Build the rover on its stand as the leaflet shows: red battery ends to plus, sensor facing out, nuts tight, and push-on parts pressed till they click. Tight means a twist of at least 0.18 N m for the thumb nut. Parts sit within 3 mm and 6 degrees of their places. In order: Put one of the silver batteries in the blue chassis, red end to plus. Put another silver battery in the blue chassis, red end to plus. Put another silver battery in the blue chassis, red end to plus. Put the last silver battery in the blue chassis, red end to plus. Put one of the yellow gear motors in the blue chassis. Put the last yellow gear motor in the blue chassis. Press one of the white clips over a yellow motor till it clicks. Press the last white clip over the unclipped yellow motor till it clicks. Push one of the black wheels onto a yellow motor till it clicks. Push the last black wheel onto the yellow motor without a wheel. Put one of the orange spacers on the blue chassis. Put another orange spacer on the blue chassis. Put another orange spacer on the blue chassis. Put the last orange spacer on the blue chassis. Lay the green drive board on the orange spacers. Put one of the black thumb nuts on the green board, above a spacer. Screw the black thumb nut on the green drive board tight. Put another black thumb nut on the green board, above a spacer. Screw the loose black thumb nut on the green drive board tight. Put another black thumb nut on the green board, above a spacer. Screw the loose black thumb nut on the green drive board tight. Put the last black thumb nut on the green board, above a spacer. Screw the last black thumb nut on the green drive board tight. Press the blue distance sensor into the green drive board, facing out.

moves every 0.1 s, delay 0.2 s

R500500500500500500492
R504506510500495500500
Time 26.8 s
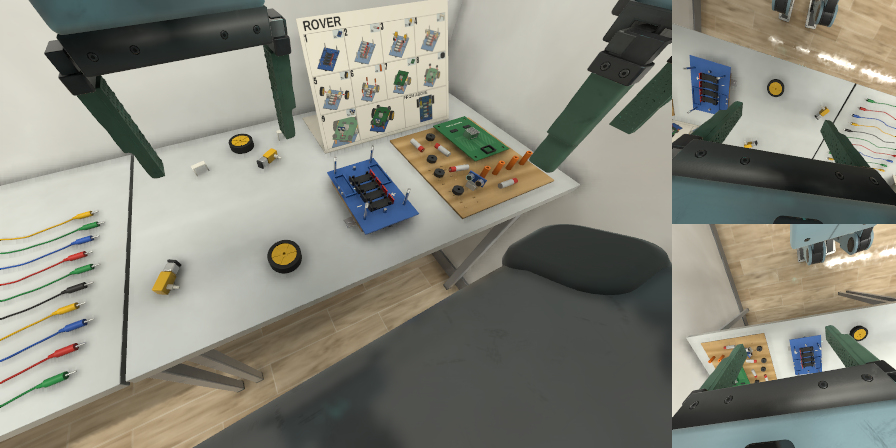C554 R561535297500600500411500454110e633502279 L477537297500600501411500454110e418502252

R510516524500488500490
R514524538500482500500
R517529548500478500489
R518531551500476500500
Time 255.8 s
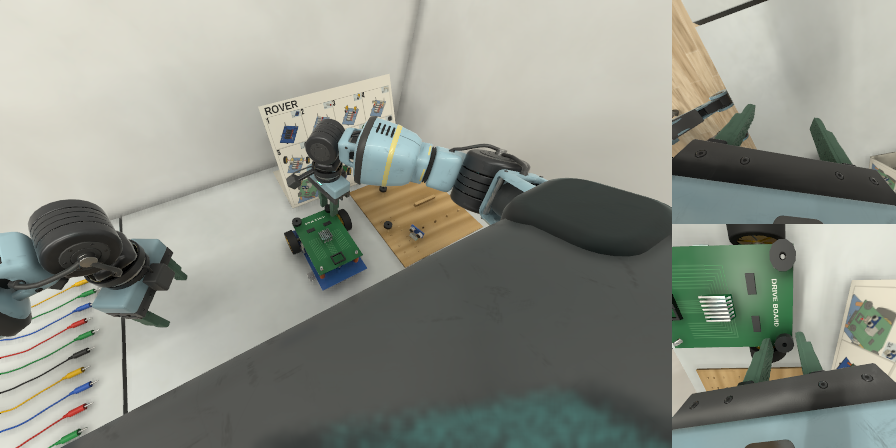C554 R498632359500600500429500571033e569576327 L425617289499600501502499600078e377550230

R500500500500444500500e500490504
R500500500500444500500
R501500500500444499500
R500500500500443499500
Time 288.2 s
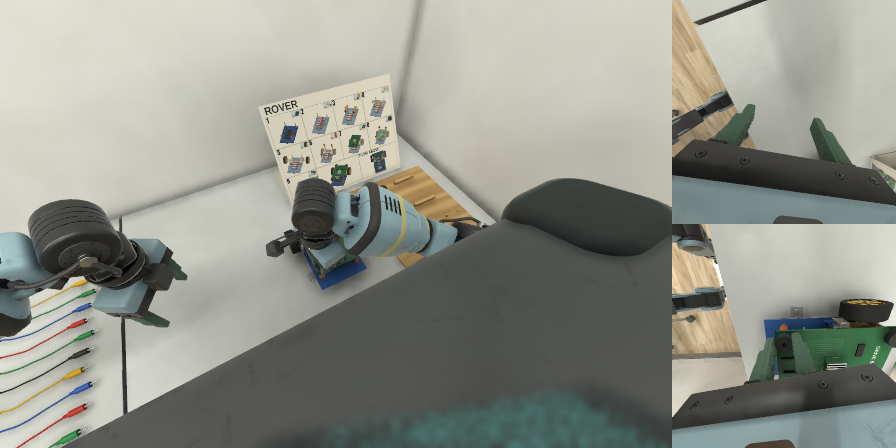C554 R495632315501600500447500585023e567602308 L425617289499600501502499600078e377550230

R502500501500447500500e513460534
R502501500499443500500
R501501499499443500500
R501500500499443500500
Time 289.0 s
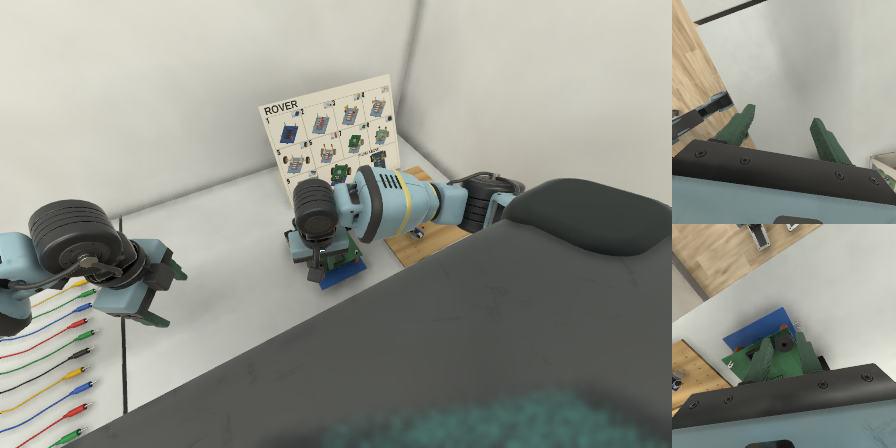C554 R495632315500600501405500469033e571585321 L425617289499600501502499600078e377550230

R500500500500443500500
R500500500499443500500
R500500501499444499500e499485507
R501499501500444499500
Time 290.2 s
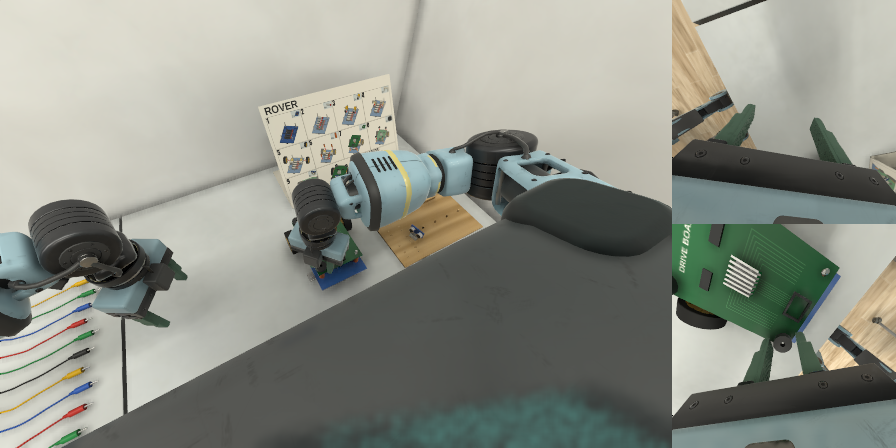C554 R495632315500600501597500474033e570569329 L425617289499600501502499600078e377550230

R500500500500444500500
R500500500500444500500
R500500500500443500500e497487503
R500500500500443500500
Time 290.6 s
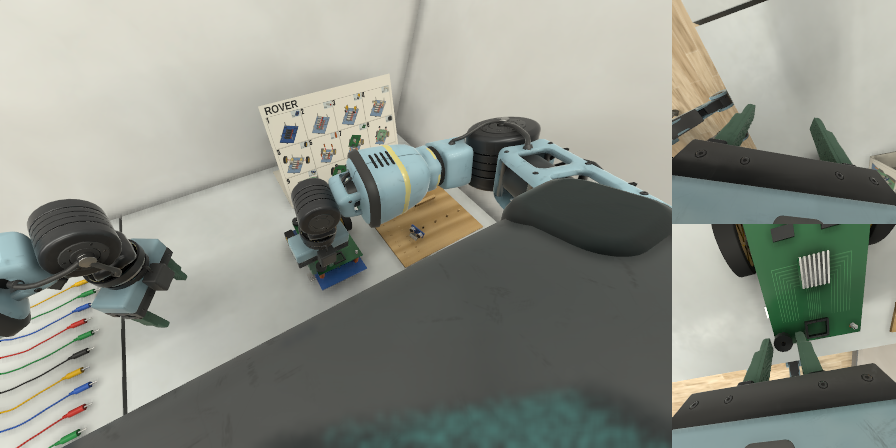C554 R495632315500600501583499555033e569565331 L425617289499600501502499600078e377550230

R500499500500444500500
R501500499499448499500
R500500500500467500500
hold
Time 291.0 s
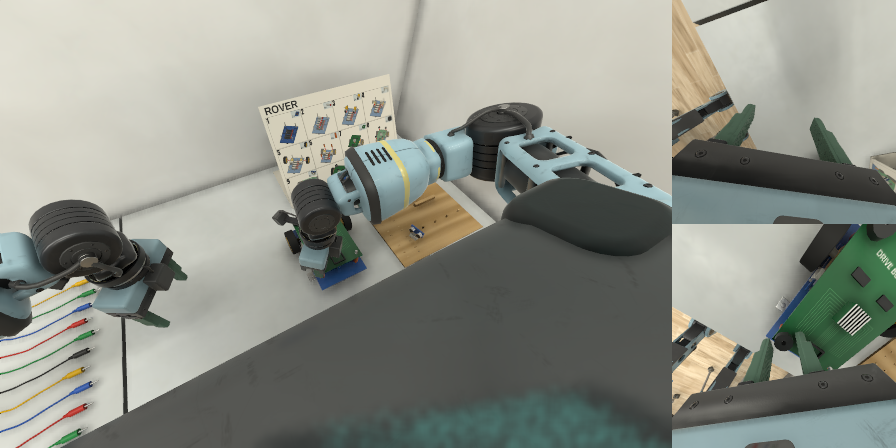C554 R495632316500600501513499599033e568560332 L425617289499600501502499600078e377551230

hold
hold
R500500500500524500467
R500500500500547500500
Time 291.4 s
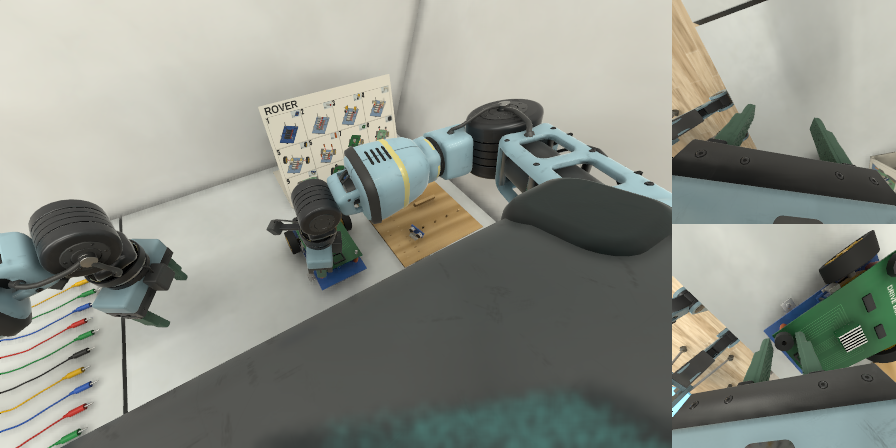C554 R495632316500600501494499600033e567559332 L425617289499600501502499600078e377551230

R500500500500555500500e502508498
R500500501500556500500
R500500501500556500500
R500500501500556500500
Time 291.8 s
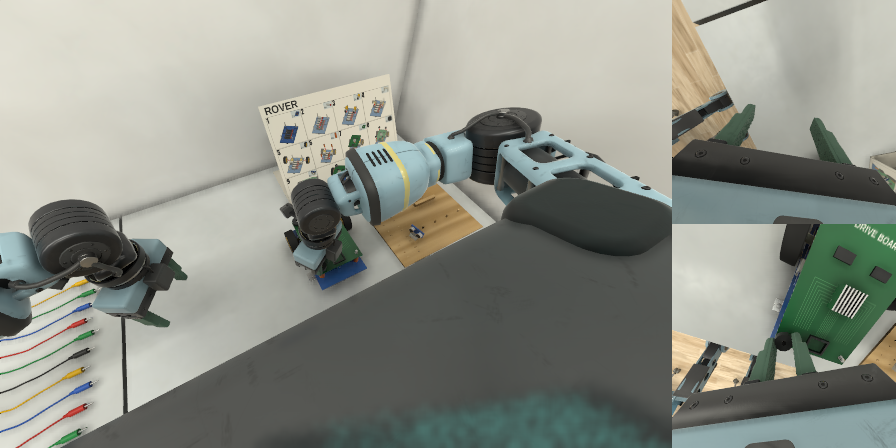C554 R495632315500600501557499582023e568562332 L425617289499600501502499600078e377551230

R501500501500556500500e502508498
R501500501500556500500
R501500501500556500500
R501500501500556500500
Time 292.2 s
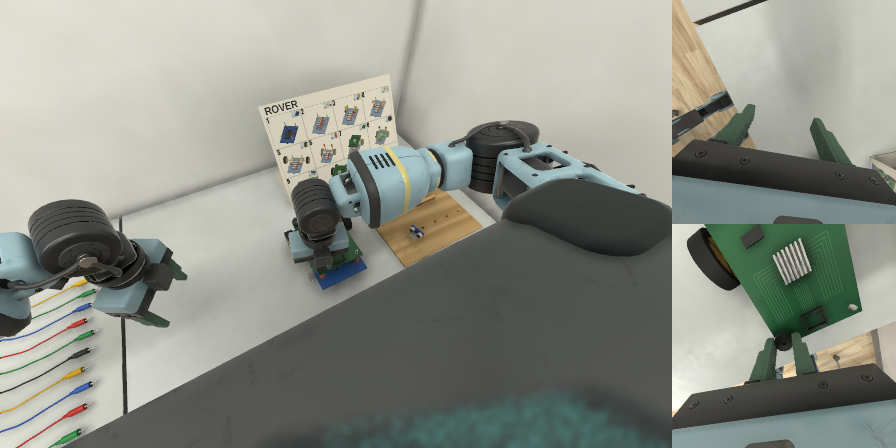C554 R495632315500600500599500512023e569566330 L425617289499600501502499600078e377550230

R501500501501556500500
R501500501501557500500e502508496
R502501501500557500500
R502501500500556500500
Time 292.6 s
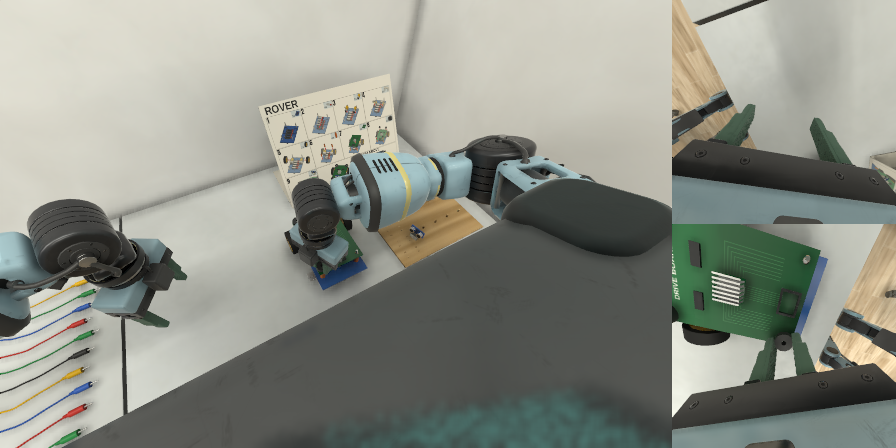C554 R495632315500600500575500433023e570571329 L425617289499600501502499600078e377550230

R502501500500556499500
R502501500500556499500e501511496
R502500499500556500500
R502500499500556500500
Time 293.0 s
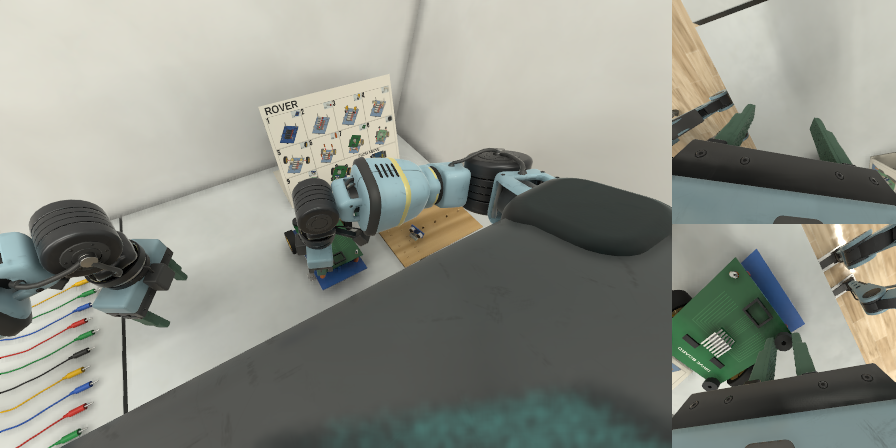C554 R495632316500600500499500400023e571576326 L425617289499600501502499600078e377551230

R501500499500556499500
R501500499500556499500e499512493
R501500499500556500500
R500500499500556500500
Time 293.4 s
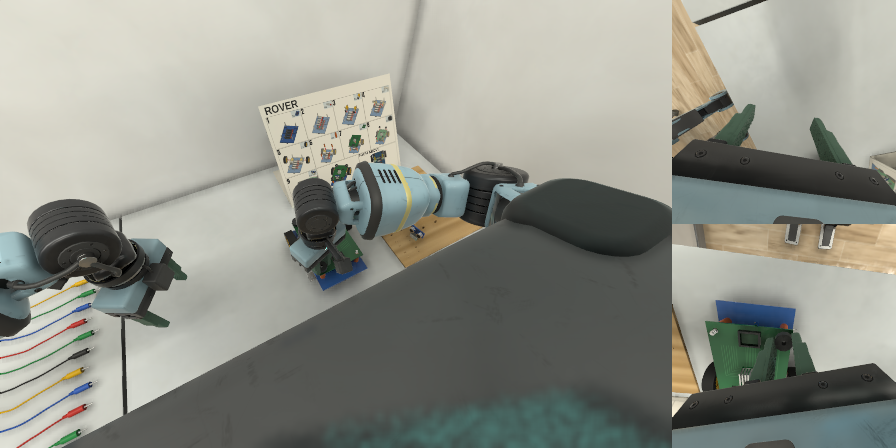C554 R495632315500600500424501435023e571581324 L425617289499600501502499600078e377550230

R500500499500556500500
R500500499500556500500e499513491
R499500499500556500500
R499500499500556500500
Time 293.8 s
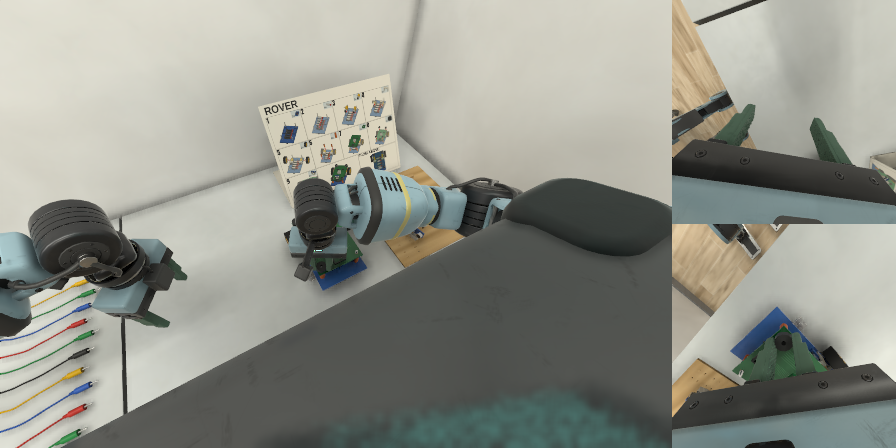C554 R495632316500600500401500514023e571588320 L425617289499600501502499600078e377550230

R499500499501556500500e497516489
R499499500501548500510
R499499500500509501500
R499500499500466500500
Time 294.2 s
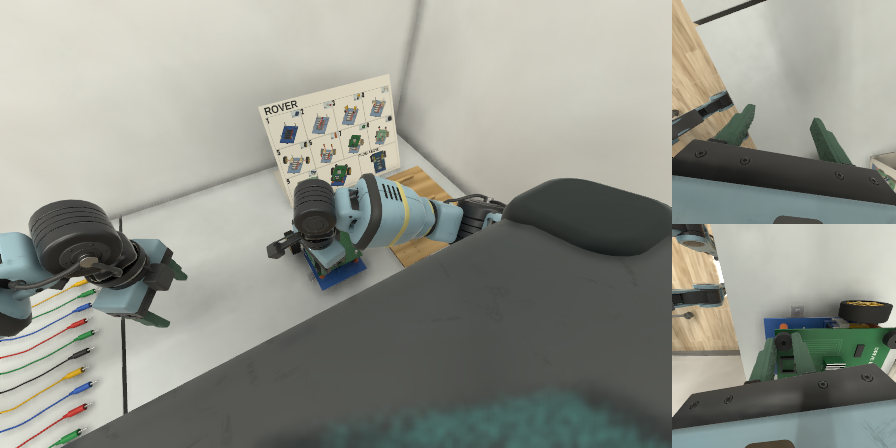C554 R495632315501600500444500583023e570594315 L425617289499600501502499600078e377550230

R500500500500447500500
R501500500500444500500e504482513
R501500499500444500500
R501500500500443499500
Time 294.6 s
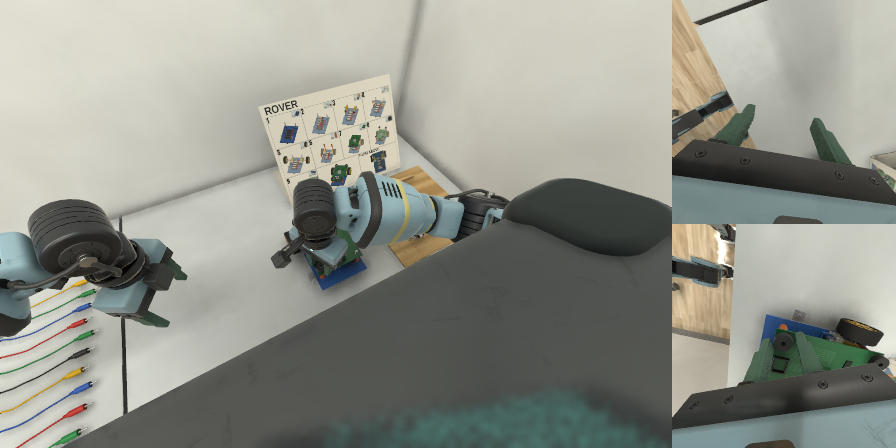C554 R495632315500600500413500549033e570592317 L425617289499600501502499600078e377550230

R500500500499443499500
R500500500499444500500
R501500500500444500500e501484509
R501500500500444500500
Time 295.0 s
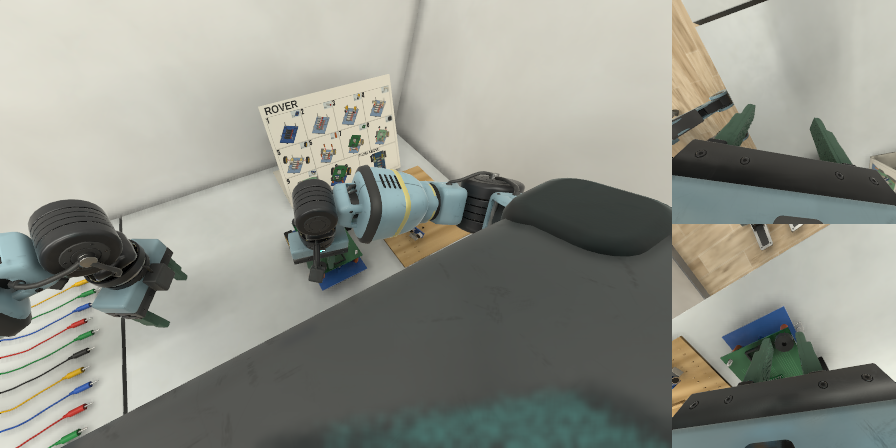C554 R495632315501600500406501466033e571585321 L425617289499600501502499600078e377550230

R500500501499444500500
R500500501499444499500
R500500501500444500500
R500500500500444500500
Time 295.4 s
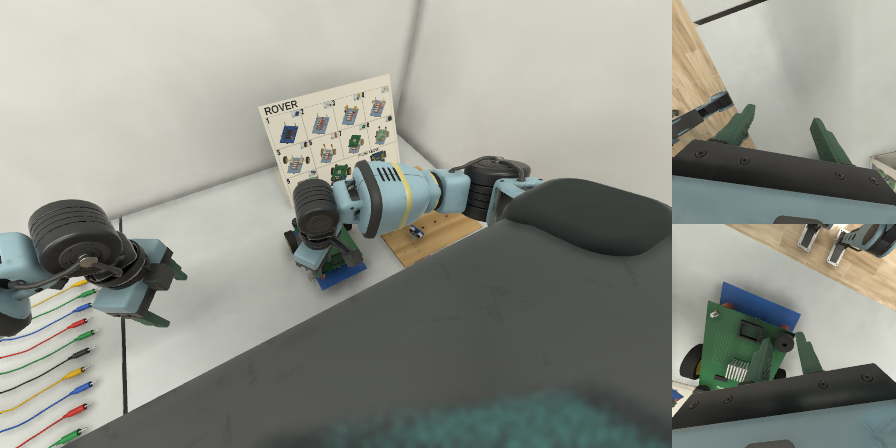C554 R495632315501600500464500407033e571579325 L425617289499600501502499600078e377550230

R501500500500443500500e498485507
R500499500500443500500
R500499501500444500500
R500500500500444500500
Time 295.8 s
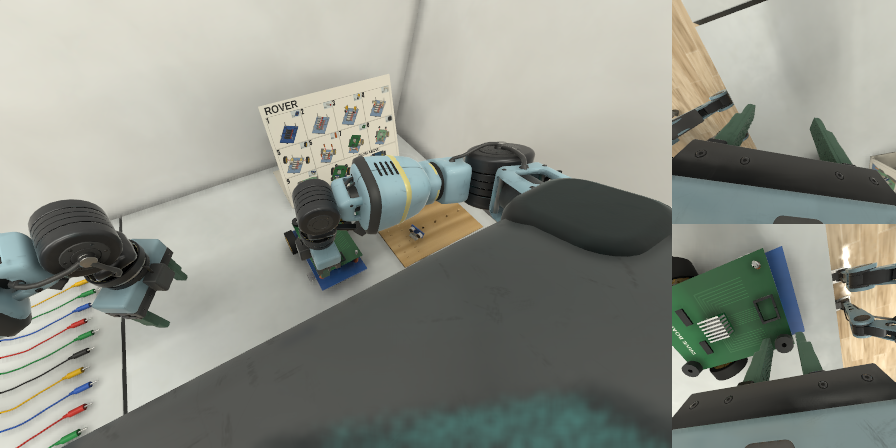C554 R495632316501600500547500412033e571573328 L425617289499600501502499600078e377550230

R500500500500444500500
R499500500500444500500
R499500500500444500500
R499500500500443500500e496487504
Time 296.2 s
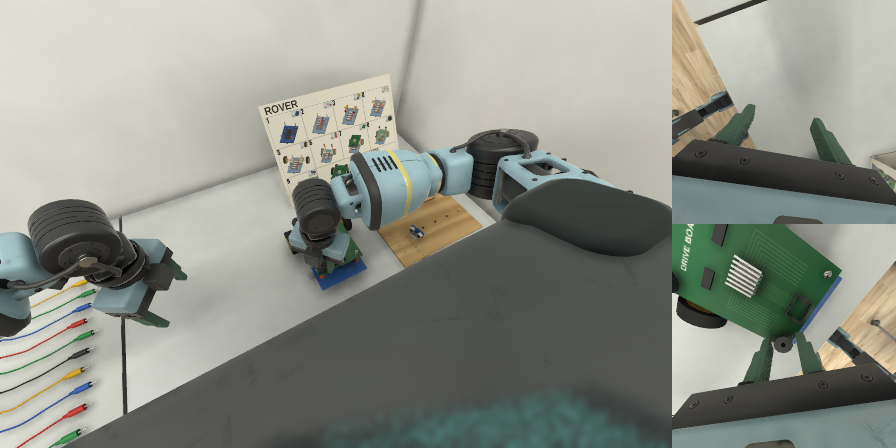C554 R495632316500600501597500477033e570569329 L425617289499600501502499600078e377550230

R500500500500443499500
R500500500500444500500
R500500499499444500500
R501500500500444500500
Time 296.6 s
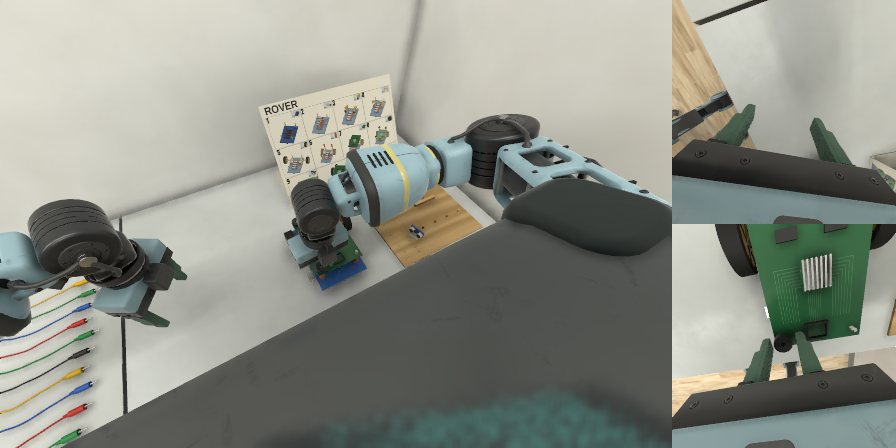C554 R495632316501600501581499559033e569564331 L425617289499600501502499600078e377550230

R500500500500444500500
R500500500500448500500
R499499500500468500500
R500500500500488500500
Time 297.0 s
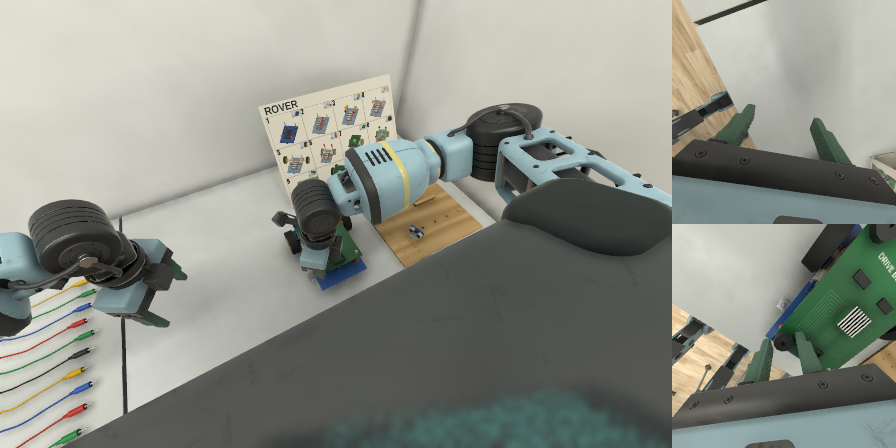C554 R495632316500600501510499599033e568560332 L425617289499600501502499600078e377550230

hold
hold
R500500500500524500467e500501500
R500500500500548500500
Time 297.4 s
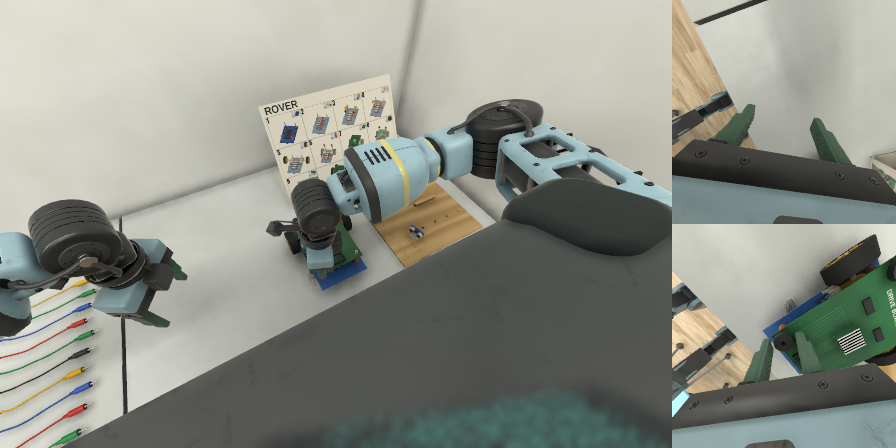C554 R494632316500600501491499600033e567559332 L425617289499600501502499600078e377550230

R500501500500556500500
R500501501500557500500
R500501501500557500500e503508497
R501500501500556500500
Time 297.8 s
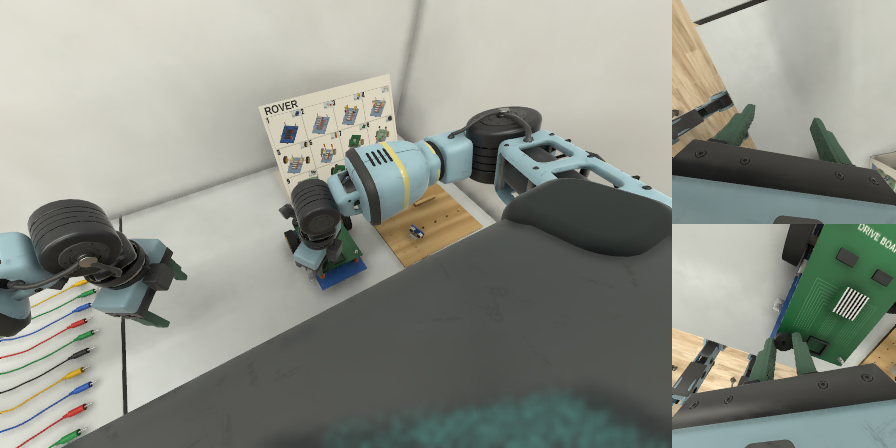C554 R495632315500600501554499584024e568561332 L425617289499600501502499600078e377550230

R501501501500557500500
R501501501500557500500
R501500501501557500500e502509498
R501500501501556500500
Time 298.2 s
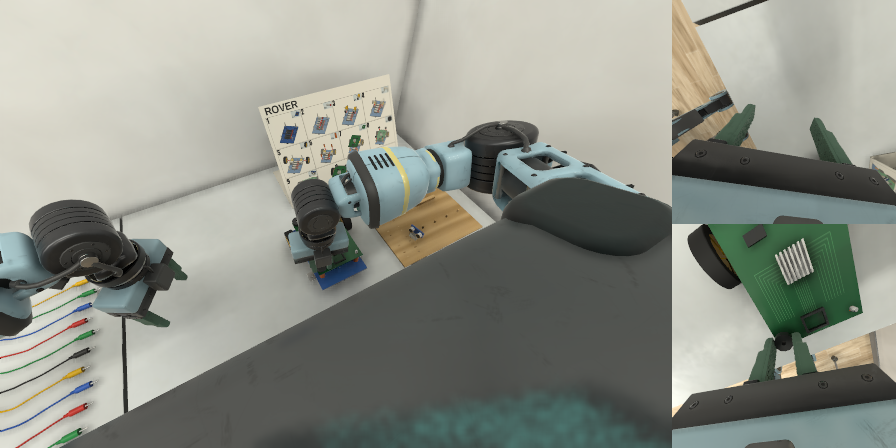C554 R495633316500600500599500514024e569566331 L425617289499600501502499600078e377551230

R501500501500556500500
R501500501500557500500
R502500501500557500500
R502501500500557500500e502509496
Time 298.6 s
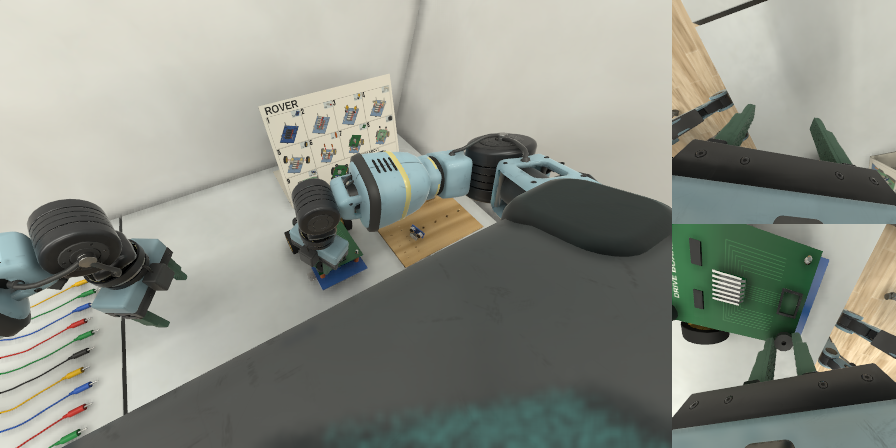C554 R495632315500600500576500435024e570570329 L425617289499600501502499600078e377550230

R501500499500556499500
R501500499500556499500
R501500499500556500500
R500500499500556500500
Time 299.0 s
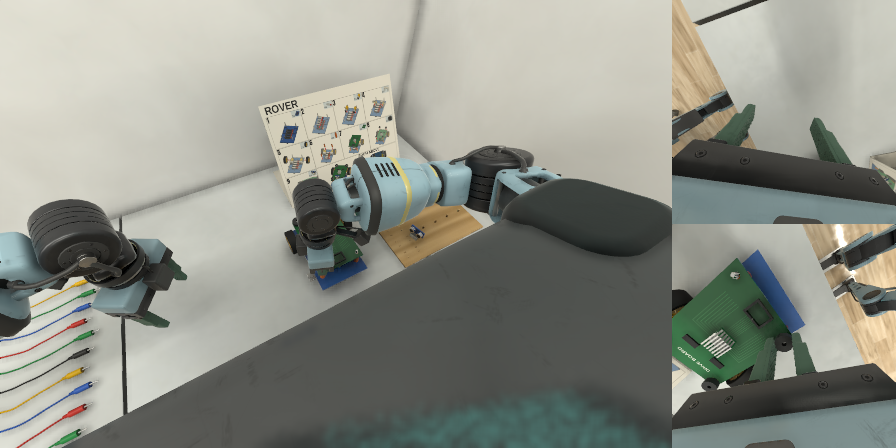C554 R495632315501600500500500400023e571575327 L425617289499600501502499600078e377550230

R500500499500556500500e500511494
R500500499500556500500
R500500499500557500500
R500500500500557500500
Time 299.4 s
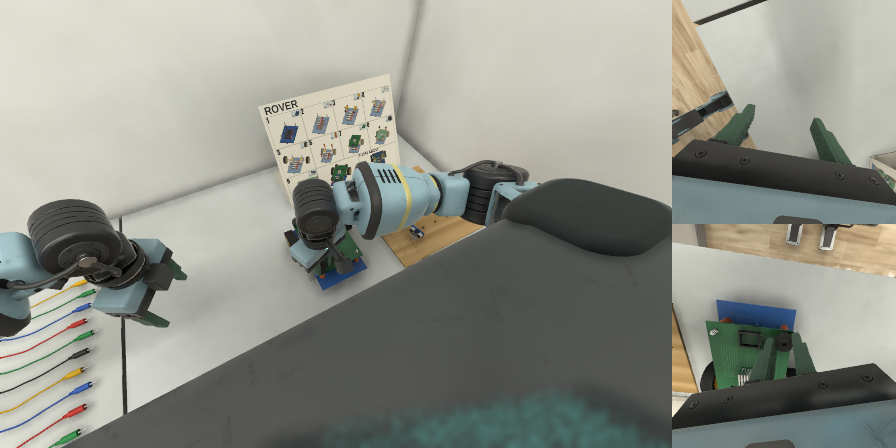C554 R495632315501600500425501434023e571581324 L425617289499600501502499600078e377550230

R499500500500556500500e499513492
R499500500501556500500
R499500500501557500500
R499500500500556501500
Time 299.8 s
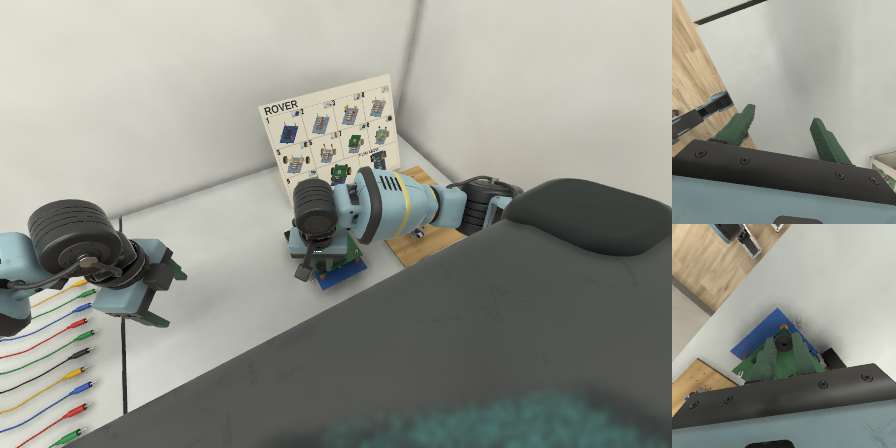C554 R495633315501600500401501513023e571587320 L425617289499600501502499600078e377550230

R499500500500556501500e498514489
R499500500501549501510
R500500500501509500500
R500499500500467500500
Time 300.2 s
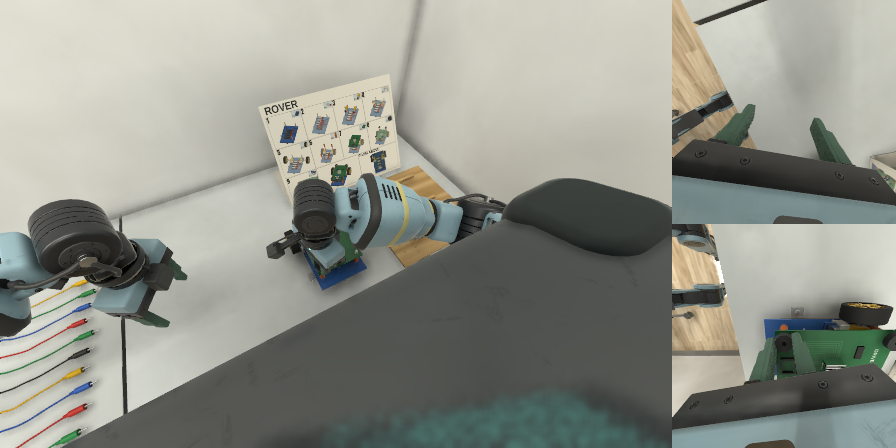C554 R495633315501600500444500583023e570594315 L425617289499600501502499600078e377550230

R501500500500447500500
R501500500500443500500e504482513
R501500499499444500500
R500500500499444499500
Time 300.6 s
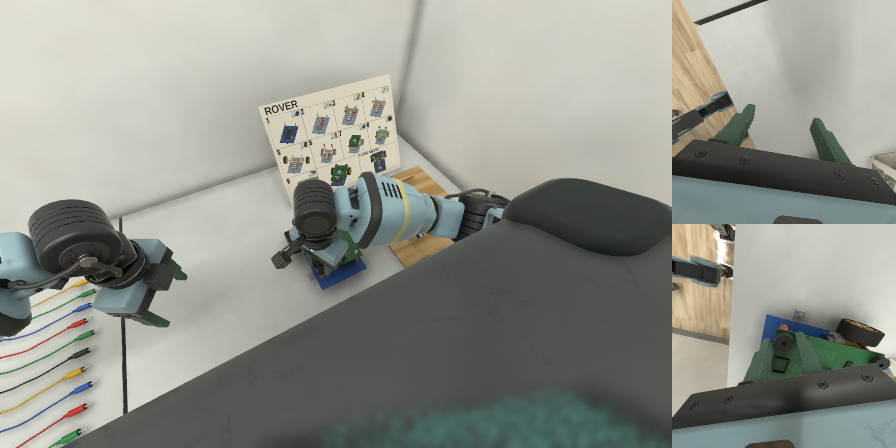C554 R495633315500600501412500548033e571592317 L425617289499600501502499600078e377550230

R500500500500443499500
R501500500500444500500
R501500500499444500500e502484509
R500500500499444500500
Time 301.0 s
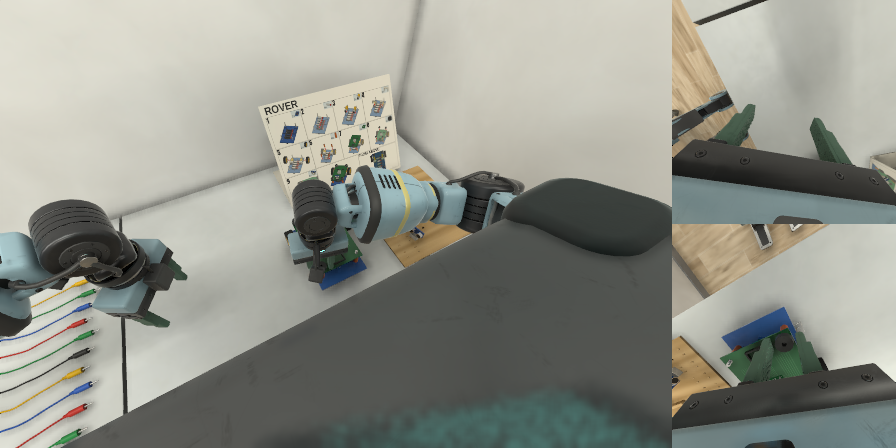C554 R495633315501600501406501465033e571585322 L425617289499600501502499600078e377550230

R500500501500444500500
R500500501500444500500
R500499500500443500500
R501500500500443500500e498486507
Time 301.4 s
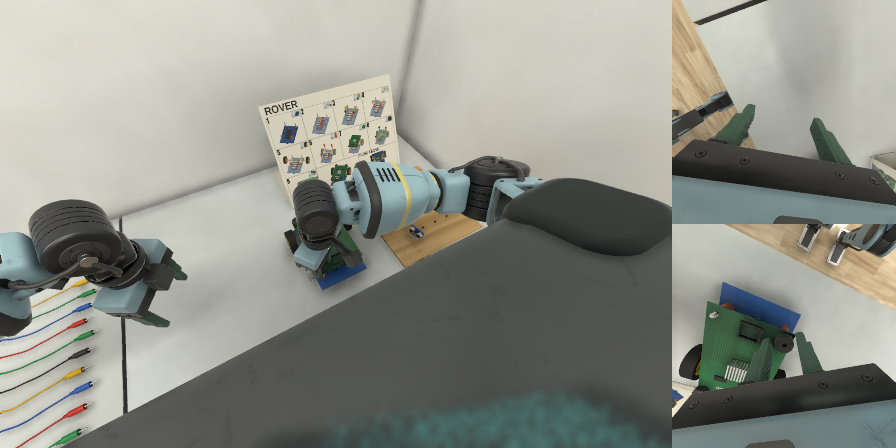C554 R495633315500600500464501407033e571579325 L425617289499600501502499600078e377551230

R501500501500444499500
R500500501500444499500
R499499500500444500500
R500500500499444500500
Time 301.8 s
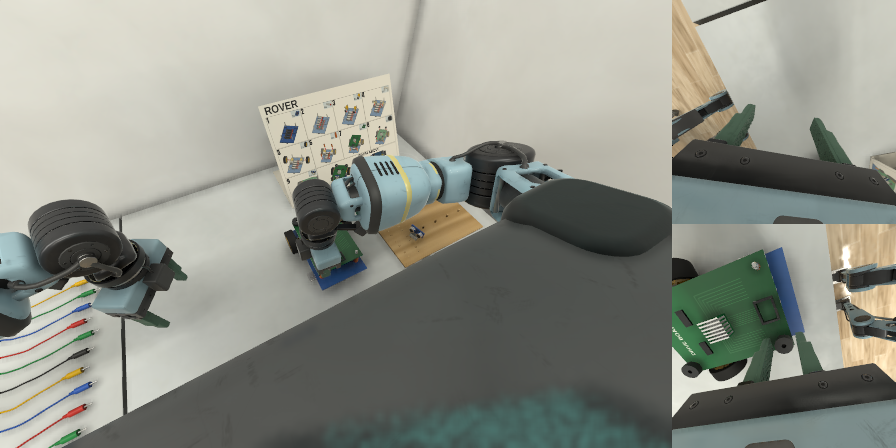C554 R495632316501600501547500412033e571573328 L425617289499600501502499600078e377550230

R500500500499444500500
R500500500500443500500e497487504
R500500500500444500500
R499500500500444500500
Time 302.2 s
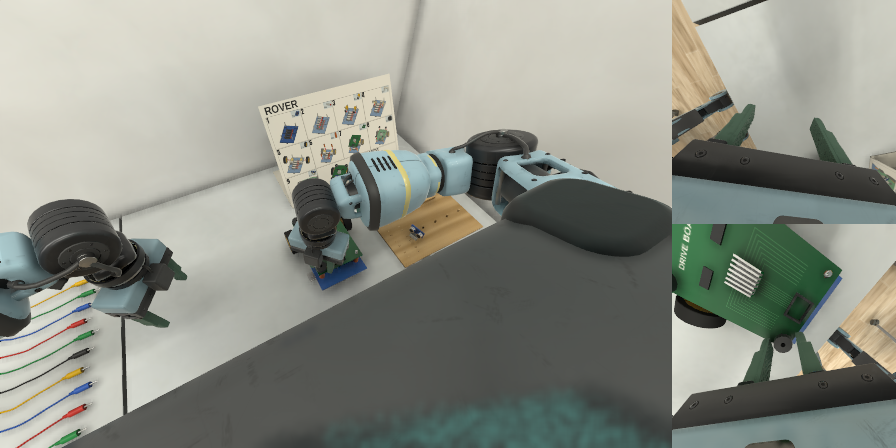C554 R495632316501600500597499477033e570569329 L425617289499600501502499600078e377550230

R499500500500444500500
R500499500500444500500
R500500500500443500500
R500500499499443500500e497488503
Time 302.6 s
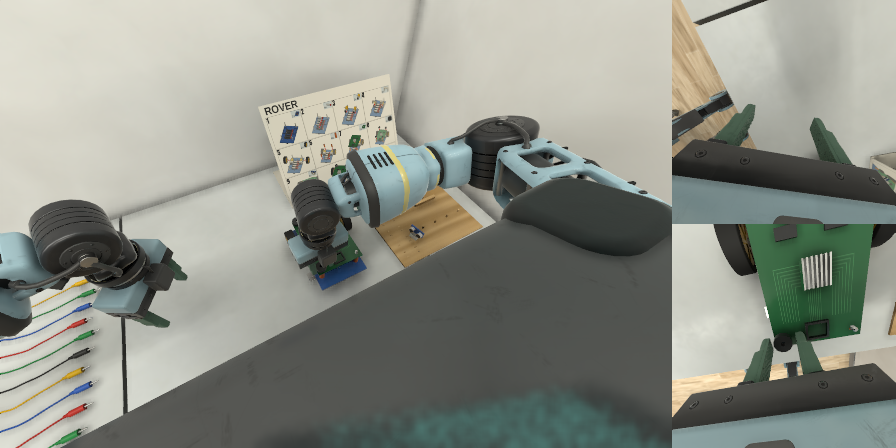C554 R495633316500600501582499558033e569564331 L425617289499600501502499600078e377551230

R500500500499444500500
R500500500500448500500
R500500499500467500500
R500499500500488500500
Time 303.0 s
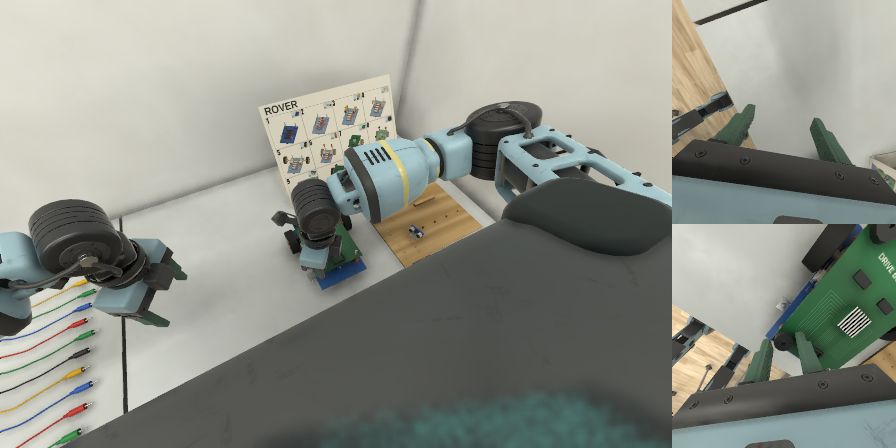C554 R494633316500600500511500599033e567560332 L425617289499600501502499600078e377550230

hold
hold
R500501500500524500467
R500501500500548500500
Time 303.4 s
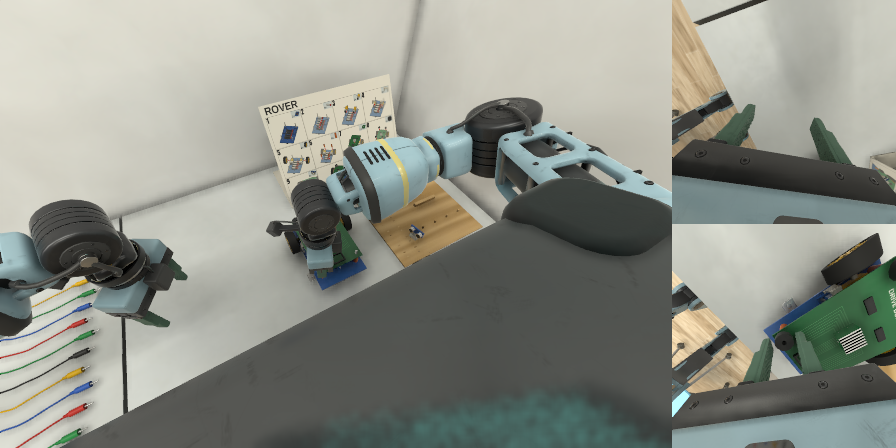C554 R494633316500600500491500600033e567559333 L425617289499600501502499600078e377551230

R500501501500556500500e502508499
R500500501500556500500
R500500501501556500500
R500500501501557500500
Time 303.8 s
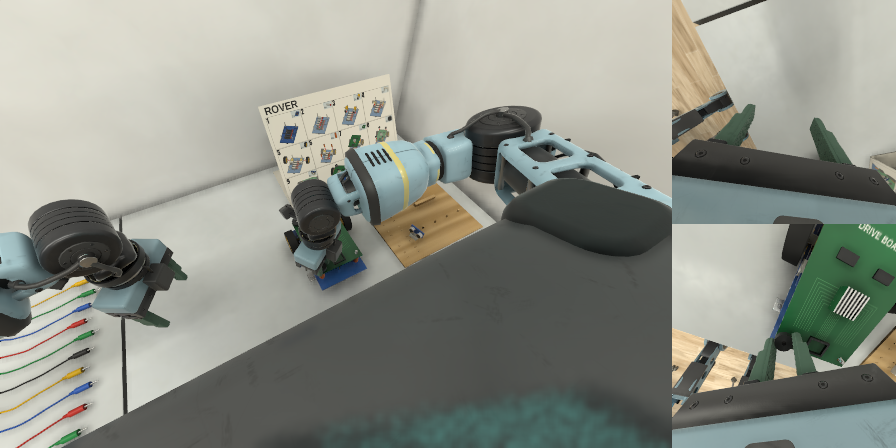C554 R495632315500600500555500584023e568561332 L425617289499600501502499600078e377550230

R501500501500557500500
R501500501500556500500e503508497
R501500501500556500500
R501500501500557500500
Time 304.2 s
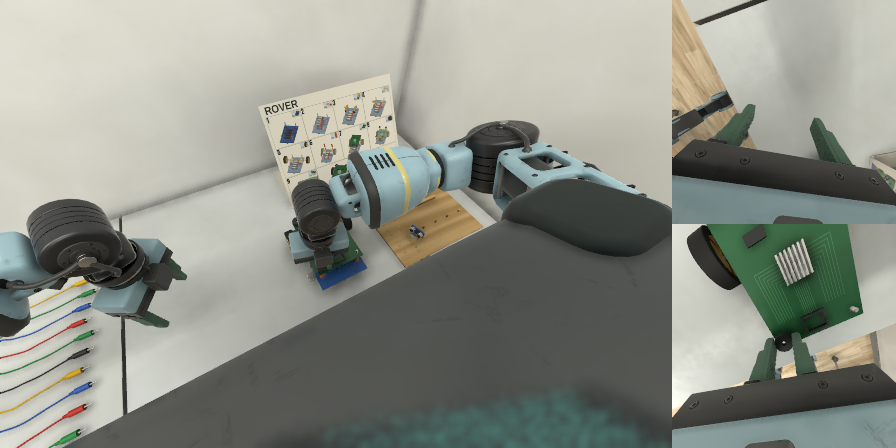C554 R495632315500600500599500514023e569566330 L425617289499600501502499600078e377550230

R501500500500557500500
R501500500501556500500e502509496
R501500500501556500500
R501500500500556500500
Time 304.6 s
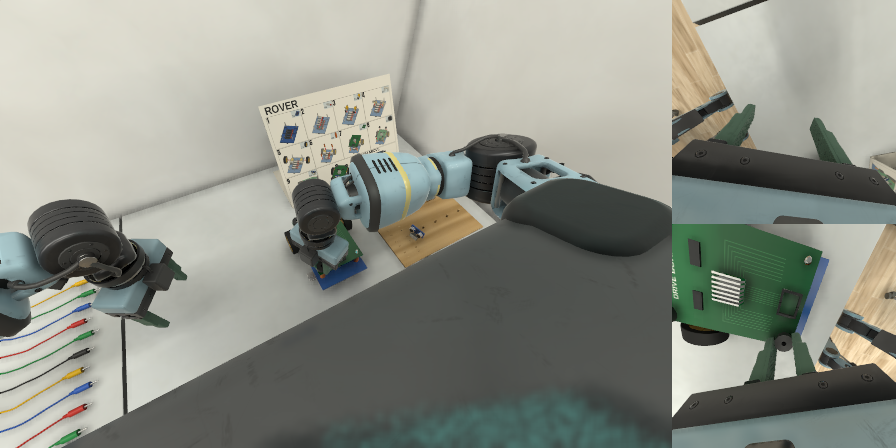C554 R495633315500600500575500434023e570571329 L425617289499600501502499600078e377550230

R501500500500556500500
R501500499500557500500e502510496
R501500499500557500500
R501500499500556500500
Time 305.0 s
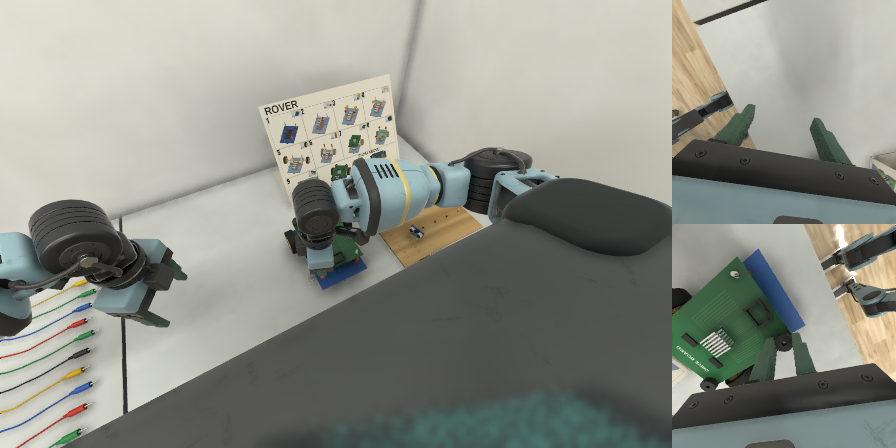C554 R495633316500600500500500400023e571576327 L425617289499600501502499600078e377550230

R501500499500556500500
R501500499500556500500e501512493
R500500499500557500500
R500500499500556500500
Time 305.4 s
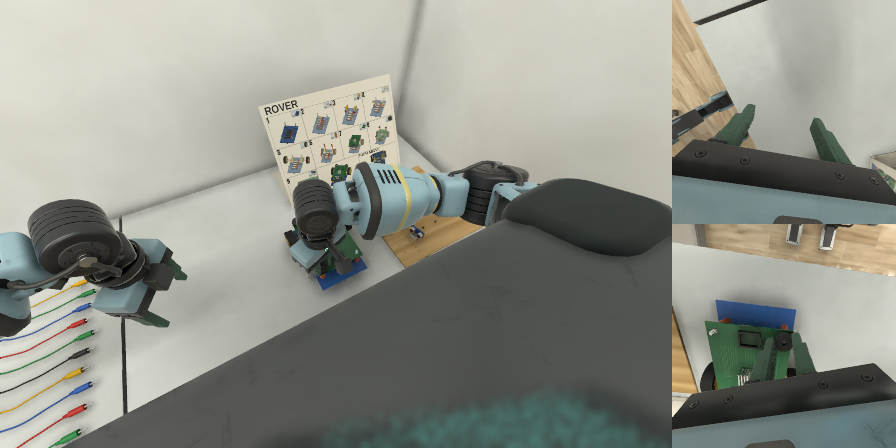C554 R495633315501600500425501434023e571581324 L425617289499600501502499600078e377550230

R500500499500556500500
R499500499500556500500e499513492
R499500499501556501500
R499500500501556501500
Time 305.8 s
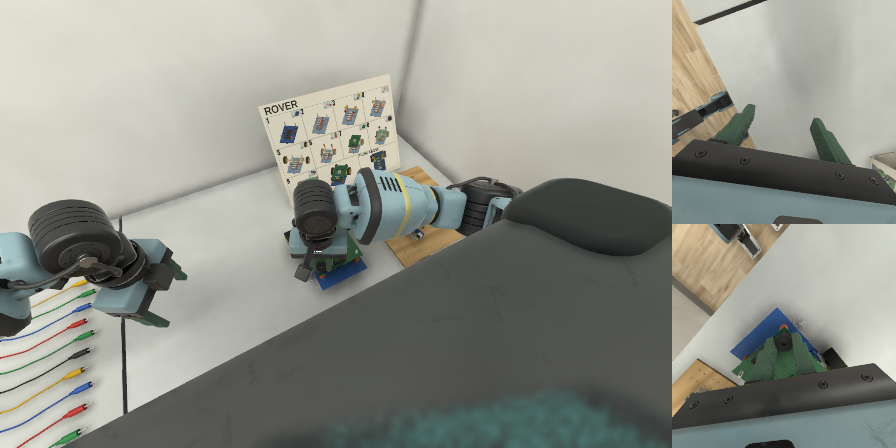C554 R495633315501600500401501514023e571587320 L425617289499600501502499600078e377550230

R499499500500556501500
R499499500500549501510e497512490
R499499500500509500500
R500500500500466500500
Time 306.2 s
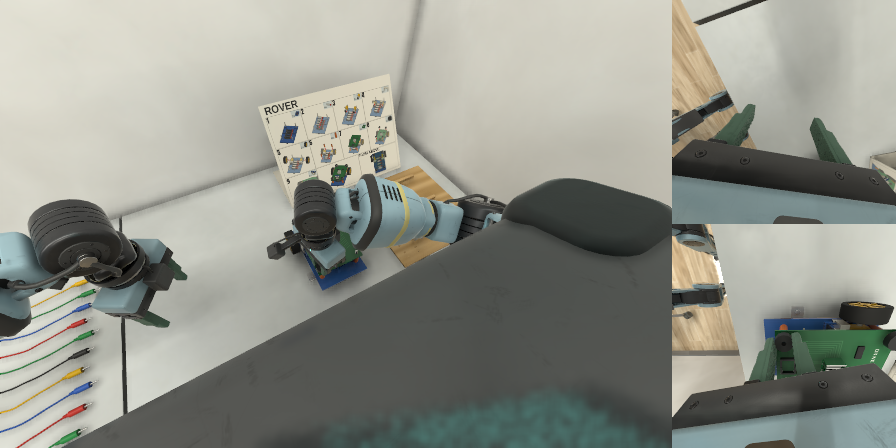C554 R495633315501600500444500583023e570594315 L425617289499600501502499600078e377550230

R501501500500447500500
R501500500500443500500
R500500499500443500500e502482513
R500500499499443500500
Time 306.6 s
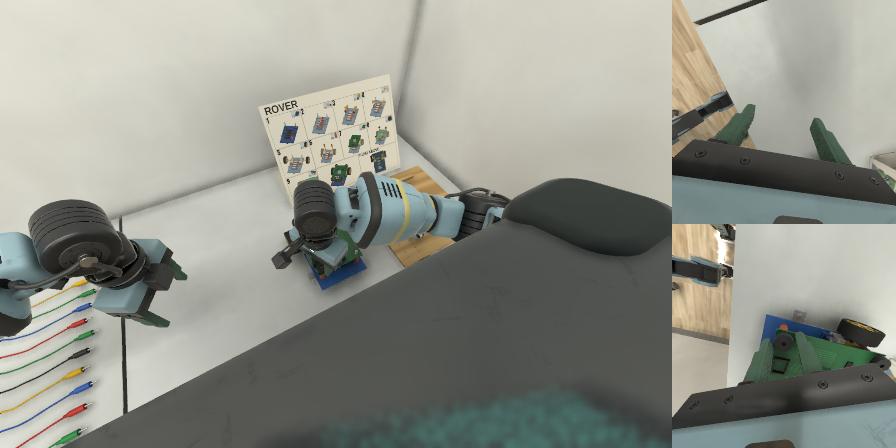C554 R495633315500600501412500548033e571592317 L425617289499600501502499600078e377550230

R501499500499443499500
R501500501500443499500
R500500500500443500500
R501500500500443500500
